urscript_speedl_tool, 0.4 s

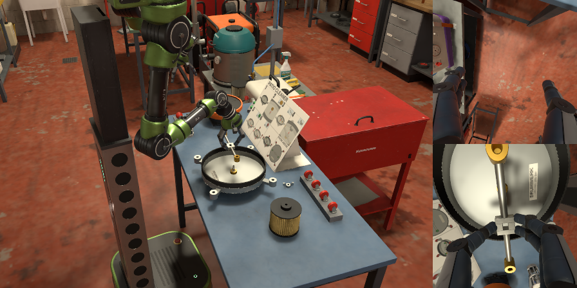R 47 937 1419, -4 100 -1, -97 -4 -24, 26, tips 0 -21 144, 12 22 146, -12 22 146. L -210 945 2174, 6 99 15, -89 12 -45, 126, tips 0 75 145, 12 -74 147, -12 -74 147. Base. Camera 1099, -1 55 84, 100 2 0

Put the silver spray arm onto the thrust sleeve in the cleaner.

speedl(in_tool([0.085, 0.001, 0.073, 0.02, 0.01, -0.11]), a=5) # right
rq_move(232) # right
set_thumb([0.000, 0.000, 0.000]) # right
set_index([0.000, 0.000, 0.000]) # right
set_middle([0.000, 0.000, 0.000]) # right
speedl(in_tool([0.000, 0.000, 0.000, 0.00, 0.00, 0.00]), a=5) # left
rq_move(0) # left
set_thumb([0.000, 0.000, 0.000]) # left
set_index([0.000, 0.000, 0.000]) # left
set_middle([0.000, 0.000, 0.000]) # left
set_base([0.000, 0.000, 0.000])
